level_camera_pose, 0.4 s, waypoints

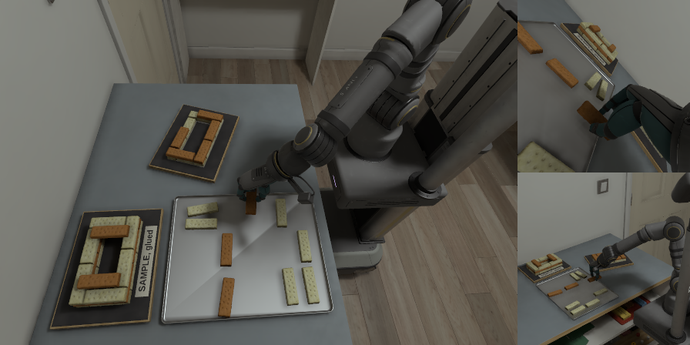R 18 578 308, -2 100 -1, -100 -2 0, 11, tips 13 22 105, 13 54 106, 5 38 53. Base. Camera 631, 5 83 55, 100 -6 0
R504645327498600499400498500011t500500500i500500500m500500500 B500500500

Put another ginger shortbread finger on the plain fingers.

R475635355499600500401499512000t500509497i502491498
